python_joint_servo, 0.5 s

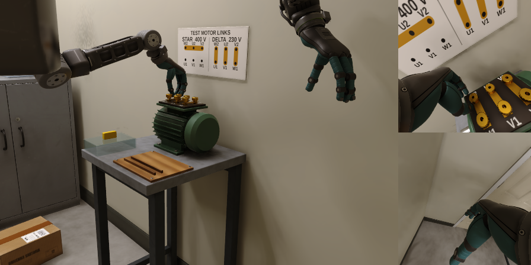R joints 106 -6 -127 50 -76 100 -40, 629 -70 277, 3 3 -100, -7 -100 -3, 96, tips 15 -12 123, 21 106 124, 4 106 125, -13 107 122. L joints 11 52 10 88 49 -70 9, 550 571 188, 2 -8 -100, -97 -26 0, 25, tips 17 -25 125, 21 -65 125, 4 -65 125, -12 -65 122. Torso joints 358. Base. Camera 31 -580 370, 46 85 -26, 88 -47 2
right.servo_j([1.850, -0.101, -2.213, 0.866, -1.322, 1.743, -0.691])
right.gripper.move(0.096)
right.move_thumb(0.015, -0.012, 0.123)
right.move_index(0.021, 0.106, 0.124)
right.move_middle(0.004, 0.106, 0.125)
right.move_ring(-0.013, 0.107, 0.122)
left.servo_j([0.185, 0.905, 0.176, 1.543, 0.862, -1.223, 0.151])
left.gripper.move(0.025)
left.move_thumb(0.017, -0.025, 0.125)
left.move_index(0.021, -0.065, 0.125)
left.move_middle(0.004, -0.065, 0.125)
left.move_ring(-0.012, -0.065, 0.122)
torso.move(0.358)
base.move(0.000, 0.000, 0.000)

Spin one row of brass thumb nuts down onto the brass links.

right.servo_j([1.854, -0.094, -2.213, 0.883, -1.321, 1.742, -0.684])
left.servo_j([0.142, 0.857, 0.127, 1.735, 0.757, -1.275, 0.327])
left.gripper.move(0.020)
left.move_thumb(0.014, -0.029, 0.124)
left.move_ring(-0.013, -0.065, 0.121)
base.move(0.000, 0.000, 0.001)
